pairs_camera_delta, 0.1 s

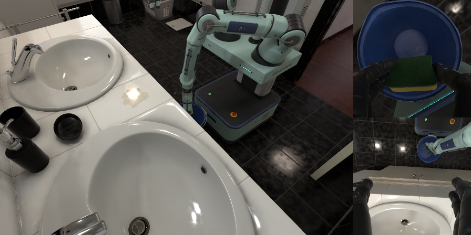R -149 -561 918, 3 64 77, 56 62 -54, 152, tips 0 -92 177, 15 90 178, -15 90 178. L 73 -60 1389, 2 64 77, 2 -77 64, 72, tips 0 49 177, 15 -41 178, -15 -50 178. Camera 1353, -3 -64 -77

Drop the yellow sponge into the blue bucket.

R: position x=+0 y=+0 z=+0 | L: position x=+1 y=+4 z=+8 rotation rx=+0.3 ry=+0.3 rz=-0.2 grip=-15 thumb thumb_x=+0 thumb_y=-4 thumb_z=+0 index index_x=+0 index_y=+0 index_z=+0 middle middle_x=+0 middle_y=+5 middle_z=+0
